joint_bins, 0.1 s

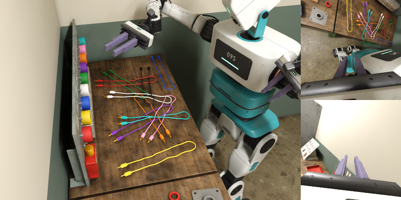R joints 118 62 -102 123 22 -36 71, 597 -149 457, 91 41 1, 40 -89 23, 29. L joints 135 86 -70 138 154 -101 77, 165 222 340, 3 -41 -91, 4 -91 41, 28. Torso joints 383. Base. Camera 896 659 953, -37 -66 -65, -87 49 0

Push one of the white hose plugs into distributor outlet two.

115 132 137 129 138 114 129 57 128 128 128 128 128 128 128 57 127 128 128 128
